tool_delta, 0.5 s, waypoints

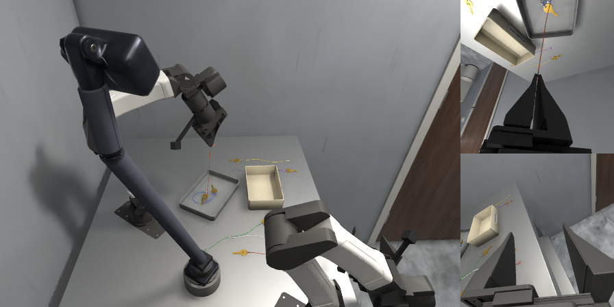R 373 676 520, 12 30 95, 95 24 -19, 75. L -61 586 803, 38 88 28, -64 4 77, 3. Camera 810, 0 61 79, 100 -1 0

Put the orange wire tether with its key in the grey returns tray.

R500500500500500500500 L529513598502502509497
